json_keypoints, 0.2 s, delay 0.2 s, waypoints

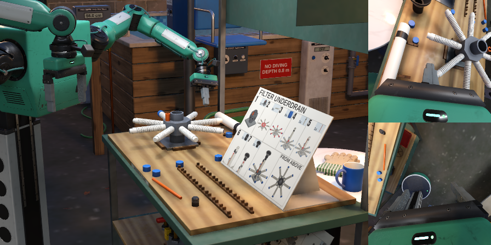R 460 -349 355, 0 0 -100, 0 -100 0, 110. L 410 567 143, 34 -47 -81, -59 -78 20, 0. Base. Camera 1386 -1408 698, -46 84 -28, 88 48 -1
{"right": {"points": [460.2, -349.1, 475.0, 459.9, -284.2, 354.9, 459.9, -414.2, 355.1]}, "left": {"points": [369.1, 623.3, 241.1, 404.4, 559.3, 145.3, 416.3, 574.9, 141.4]}, "base": [0.0, 0.0, 0.000]}

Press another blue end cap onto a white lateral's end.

{"right": {"points": [459.2, -349.6, 475.1, 459.1, -284.5, 355.1, 459.1, -414.5, 355.0]}, "left": {"points": [518.3, 544.3, 208.5, 513.0, 531.3, 88.9, 526.6, 546.4, 88.4]}, "base": [0.0, -0.1, -0.001]}
